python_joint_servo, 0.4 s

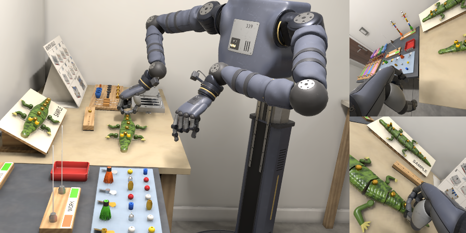R joints 39 78 -89 130 5 -69 109, 368 -346 30, 4 -2 -100, 89 -46 4, 0, tips 17 43 105, 19 52 107, 6 45 64, -10 42 56, -22 41 52. L joints 57 40 -87 130 21 -90 88, 420 100 103, 0 0 -100, -100 0 0, 34, tips 15 -13 124, 15 -80 125, 6 -43 74, -10 -41 66, -21 -39 60. Torso joints 795. Base. Camera 1177 1019 527, -58 -76 -29, -80 59 9
right.servo_j([0.687, 1.355, -1.549, 2.272, 0.081, -1.211, 1.897])
right.gripper.move(0.000)
right.move_thumb(0.017, 0.043, 0.105)
right.move_index(0.019, 0.052, 0.107)
right.move_middle(0.006, 0.045, 0.064)
right.move_ring(-0.010, 0.042, 0.056)
right.move_little(-0.022, 0.041, 0.052)
left.servo_j([0.989, 0.707, -1.524, 2.270, 0.375, -1.578, 1.536])
left.gripper.move(0.034)
left.move_thumb(0.015, -0.013, 0.124)
left.move_index(0.015, -0.080, 0.125)
left.move_middle(0.006, -0.043, 0.074)
left.move_ring(-0.010, -0.041, 0.066)
left.move_little(-0.021, -0.039, 0.060)
torso.move(0.795)
base.move(0.000, 0.000, 0.000)

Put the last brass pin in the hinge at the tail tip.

right.servo_j([0.739, 1.411, -1.498, 2.196, 0.196, -1.093, 1.795])
right.gripper.move(0.011)
right.move_thumb(0.018, 0.027, 0.108)
right.move_index(0.017, 0.066, 0.108)
right.move_middle(0.006, 0.044, 0.074)
right.move_ring(-0.010, 0.040, 0.065)
right.move_little(-0.021, 0.039, 0.059)
left.servo_j([0.989, 0.703, -1.523, 2.266, 0.377, -1.578, 1.535])
left.move_thumb(0.015, -0.012, 0.124)
left.move_middle(0.006, -0.044, 0.073)
left.move_little(-0.022, -0.039, 0.059)
